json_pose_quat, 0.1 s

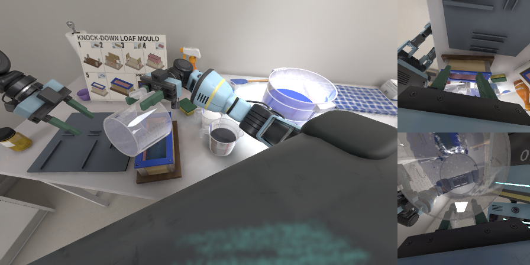R 442 -18 270, -60 79 12, -80 -61 0, 35. L 541 160 178, -28 -45 -85, 84 -54 1, 59. Base. Head -26 52. Camera 121 -33 503, 56 -27 -78, -44 -90 0
{"right": {"position": [0.442, -0.018, 0.270], "rotation": [0.332, -0.594, 0.295, 0.671], "gripper": 0.035}, "left": {"position": [0.541, 0.160, 0.178], "rotation": [0.136, 0.843, 0.462, -0.240], "gripper": 0.059}, "base": [0.000, 0.000, 0.000], "head": [-0.450, 0.902]}

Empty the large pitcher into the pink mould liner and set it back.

{"right": {"position": [0.441, -0.018, 0.271], "rotation": [0.332, -0.593, 0.294, 0.672], "gripper": 0.025}, "head": [-0.449, 0.902]}
